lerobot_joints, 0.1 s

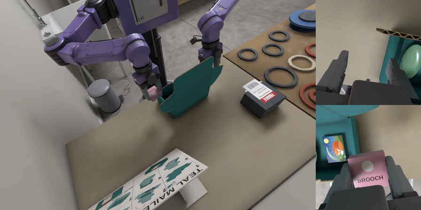R joints 85 53 97 107 -66 -105 76, 525 -200 148, 18 3 -98, 19 -98 1, 55. L joints 98 34 76 101 -68 -92 102, 524 100 111, 18 2 -98, 12 -99 0, 65. Torso joints 776. Base. Camera 927 -290 653, -55 13 -83, 44 88 -15
{"right_j1.pos": 85.2, "right_j2.pos": 52.7, "right_j3.pos": 97.4, "right_j4.pos": 107.2, "right_j5.pos": -66.1, "right_j6.pos": -105.0, "right_j7.pos": 76.1, "right_grip.pos": 58, "left_j1.pos": 98.4, "left_j2.pos": 33.9, "left_j3.pos": 76.4, "left_j4.pos": 101.1, "left_j5.pos": -67.9, "left_j6.pos": -92.1, "left_j7.pos": 102.2, "left_grip.pos": 69, "t1.pos": 776.0, "forward.pos": 0.0, "left.pos": 0.0, "turn_left.pos": 0.0}

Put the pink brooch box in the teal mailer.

{"right_j1.pos": 83.8, "right_j2.pos": 42.2, "right_j3.pos": 95.5, "right_j4.pos": 103.5, "right_j5.pos": -70.7, "right_j6.pos": -103.2, "right_j7.pos": 84.8, "right_grip.pos": 55, "left_j1.pos": 98.1, "left_j2.pos": 33.9, "left_j3.pos": 76.3, "left_j4.pos": 101.1, "left_j5.pos": -68.3, "left_j6.pos": -91.8, "left_j7.pos": 102.1, "left_grip.pos": 69, "t1.pos": 778.9, "forward.pos": 0.0, "left.pos": 0.0, "turn_left.pos": 0.0}
